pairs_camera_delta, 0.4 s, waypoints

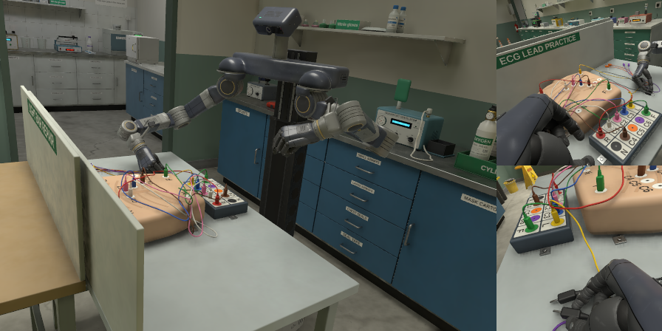R -340 33 1570, 61 65 46, 19 45 -87, 1, tips 15 35 124, 16 58 125, 6 44 66, -9 40 59, -21 40 53. L 102 -42 1169, -35 62 70, 94 23 26, 11, tips 15 -28 125, 15 -65 126, 7 -43 74, -10 -41 66, -21 -39 60. Base. Camera 590, 10 -94 -33

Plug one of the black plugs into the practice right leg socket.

R: position x=+3 y=-34 z=-12 grip=-1 thumb thumb_x=+2 thumb_y=+12 thumb_z=-4 index index_x=+2 index_y=-11 index_z=-4 middle middle_x=+0 middle_y=+1 middle_z=-4 ring ring_x=-1 ring_y=+2 ring_z=-2 little little_x=+0 little_y=+1 little_z=-2 | L: position x=+0 y=+0 z=+0 rotation rx=+0.1 ry=+0.0 rz=+0.1 grip=+1 thumb thumb_x=+0 thumb_y=-1 thumb_z=+0 index index_x=+0 index_y=+0 index_z=+0 middle middle_x=+0 middle_y=+0 middle_z=+0 ring ring_x=+0 ring_y=+0 ring_z=+0 little little_x=-1 little_y=+0 little_z=+0 | base forward=+0 left=+0 turn_left=+0.0
